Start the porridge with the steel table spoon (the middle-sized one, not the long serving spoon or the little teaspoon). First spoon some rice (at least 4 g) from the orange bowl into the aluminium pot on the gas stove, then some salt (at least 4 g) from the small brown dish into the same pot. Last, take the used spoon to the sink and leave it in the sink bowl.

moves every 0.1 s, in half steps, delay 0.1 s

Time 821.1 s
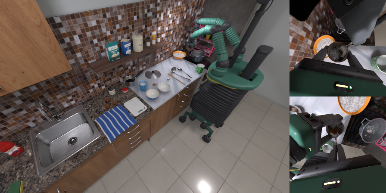C547 R661674648516598494533500594007e713604603 L647689656521579558556539427072e663599553

R519522494513500537500 L504496497513500537500
R523528489517500548500 L504496497517500548500
R521532488518500553500 L504494497518500553500
R516536490518500553500 L501496498519498556500
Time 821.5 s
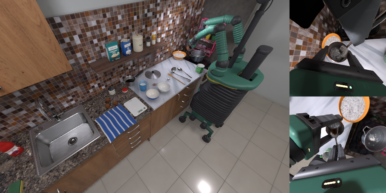C547 R665680646488599503533501594007e727592595 L647690656499576565543559432072e668595550

R509536495518500551500 L498498499518500551500
R504534497516500545500 L496500500516500545500e493506505
R500528500514500540500 L497498501514500540500
R500522500513500533500 L498496499513500533500
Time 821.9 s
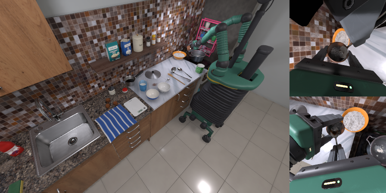C547 R666688646454587515533501594007e742585588 L647690656474562574517578440072e669594548

R501516498510500525500 L501496498510500525500
R501512498506500519500 L502496496508500520500
R500508500504500511500 L500496496505500513500
R498502499502500505500
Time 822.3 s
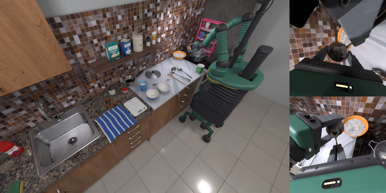C547 R667692646440577521534500594007e746584590 L647690656464551578503584446072e670596551

hold
hold
R500494496501500503500 L502496496496500489500
R501492498502500505500 L502496496492500476500
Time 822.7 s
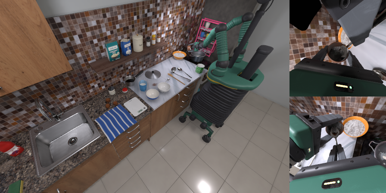C547 R666692646439576521533500594007e747585591 L647690656464551578502584446072e671596552

R499488497502500505500 L502496496488500465500
R496486498502500505500 L502496496486500460500
R495486497502500505500 L503496495485500457500
R497488496503500504500 L502494496487500458500
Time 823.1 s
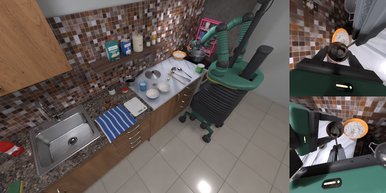C547 R666690646436573522534501594007e747584591 L647690656482568571527573437072e669594548

R507482495503500504500 L504492497488500461500
R515474492 L504494495485500462500
R520468490 L504494495487500463500
R520464490499498497500 L502494496489500463500e485518522
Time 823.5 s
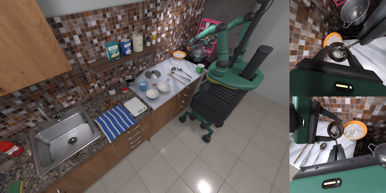C547 R669686645435572523534500594007e750583585 L648689656503577563546555431072e670595550

R515466492 L500496496490500471500
R509474495497500496500 L502496496494500481500
R506486496 L500496496498500490500
hold
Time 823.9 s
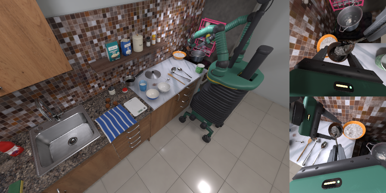C547 R671681645436574522533501594007e752582581 L648689656515579559554544428072e668597553

L501496498
hold
R499496497
hold
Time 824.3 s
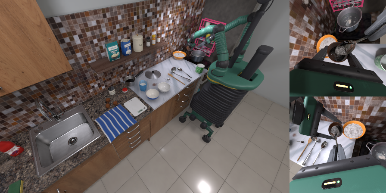C547 R671681645436574522533501594007e752582580 L648689656516579559554543428072e667598553

R502494501501502498500
R505490509500504496500
R511486523499508493500 L498498490498500499500
R522484542496516489500 L493502477498498495500
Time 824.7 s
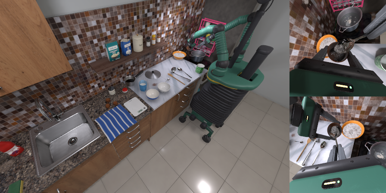C547 R671680646438575523535500594007e752582580 L648689656516579559554543428072e667598553

R537486556495524488500 L483510456497492488500
R554494566495530488500 L471518431494488479500
R568506571495536491500 L464522409492486476500
R581522575497540492500 L460526400493484474500
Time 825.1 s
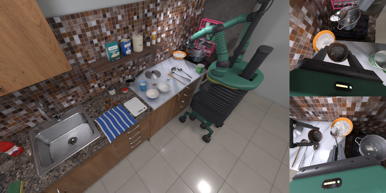C547 R683679662451582531555501584007e752582583 L642694642521579558565533431072e663595548

R590534579497542492500 L459526398495482473500
R592544580496540494500 L460528398495482473500
R589550581496536494500 L461530401494484475500
R581552580495526493500 L460530403495484478500e468506484
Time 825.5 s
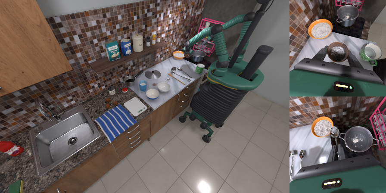C547 R699687677464585540574500567007e751584590 L634699623528576558577519439072e657594542

R574554576494518490500 L459530402497482479500e468508484
R572560575494512486500 L461530401498484481500
R565564572494508481500 L461530401499484484500
R555564565493504479500 L460530403499484488500
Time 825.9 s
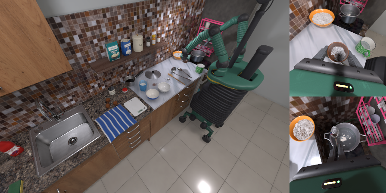C547 R715700694477589538582497557007e748590606 L626706603531573561586506449072e650596538

R541558553493500474500 L460532405500484491500
R524544534493496472500 L460532405501484494500
R508532515496492467500 L460530403500484496500
R500522504498484459500 L458530395498482499500
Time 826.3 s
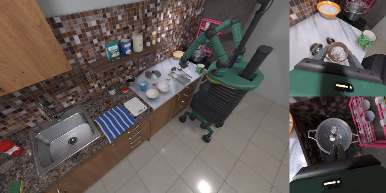C547 R723713705497595531578483560007e736602620 L616714580527571566593500462072e639599530

R497514501499478451500 L456532390500480500500e459522471
R496510500503472444500 L451532385500480500500
R495508502504466442500 L451532385500480500500
R495506502504462442500 L453530386500480500500
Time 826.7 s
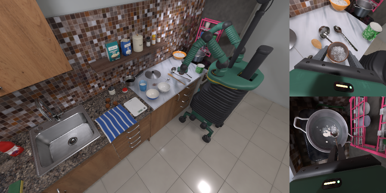C547 R723716706523591533557459571007e723609619 L607721559518571569597500475072e632603525

R496506503502460445500 L457530392500482500500
R499504502502464454500 L464532405497484501500
R499504502501470465500 L471534422497486501500e466540470
R499502502500478478500 L480532446500490500500
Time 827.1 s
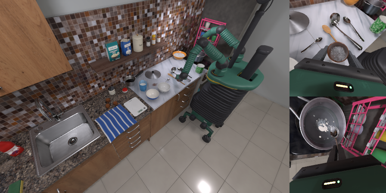C547 R722717707544578544518444581007e708618615 L597728537509571570599500487072e622611514

R502502501500488487500 L488534465500492500500
L496538485
R505494498499502502500 L502542496
R506484496498510513500 L503544499
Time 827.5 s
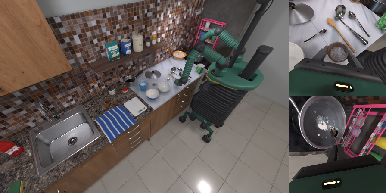C547 R721718707547574548507443582007e704621613 L595737531506571571600500492072e616619509

R507470495498520523500 L502538501
R507456490495532533500 L503528499
R506450487493536541500 L505518498
R502454481492534543500 L504510500
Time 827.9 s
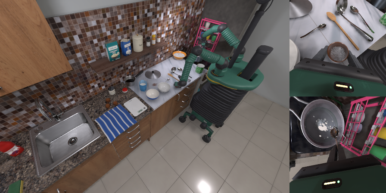C547 R722711705540583538532448579007e711614614 L595746531506571571600500492072e612626508

R493464468493526541500 L502504501
R476470444493516541500e545444471
R455472418493508541500e547438454 L503498499
R436474393492500540500
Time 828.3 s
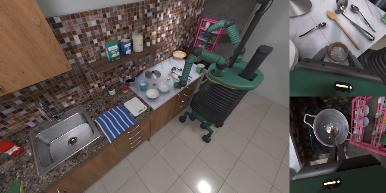C547 R718704697518594529558466574007e723603612 L595747531506571570600500492072e612628508

R425480375489494541500
R414484365486488542500
R419488374484486537500
R438492403487486527500
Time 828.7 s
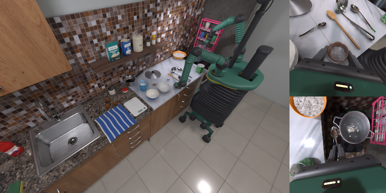C547 R699700667485597521560492580007e738588596 L595747531506571571600500492072e611628508

R462496441492490516500 L502496501
R484498474
R497500492496498503500
hold
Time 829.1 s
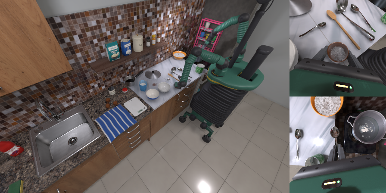C547 R694700659478596517557499582007e740586594 L595747531506571570600500492072e611628508

hold
hold
hold
R504498500
